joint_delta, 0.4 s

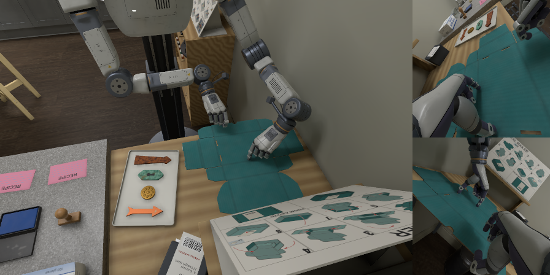R joints 20 -6 -92 84 -36 -81 85, 336 200 23, 34 7 -94, 92 20 35, 26, tips 16 18 106, 16 76 107, 6 44 74, -10 40 66, -21 39 60. L joints 14 29 -3 77 63 -82 -76, 500 316 17, 0 3 -100, -33 94 3, 58, tips 15 2 124, 15 -97 125, 6 -44 74, -10 -40 66, -21 -39 59. Torso joints 887. Base. Camera 899 -7 747, -57 15 -81, 23 97 2

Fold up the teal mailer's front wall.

R503498504496505504498499t500500500i500499500m500500501r501500500l500500500 L507494487465486514485499t500500500i500502500m500500499r500500500l500500500 T498 B500500500
